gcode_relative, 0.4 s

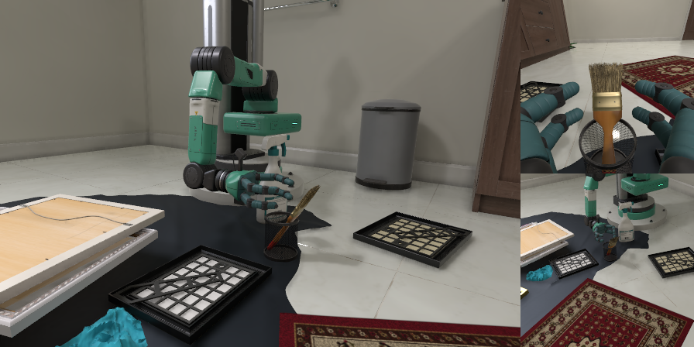R 421 -446 157, 100 3 -4, 3 -100 0, 63, tips 18 -39 140, 18 40 141, -18 39 141, -18 -39 141. Camera 772 -1086 367, -53 82 -22, 84 55 2

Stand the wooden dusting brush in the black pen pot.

G91 G1 X-35.9 Y-0.9 Z47.7 A0.0 B0.0 C0.0 S62.9
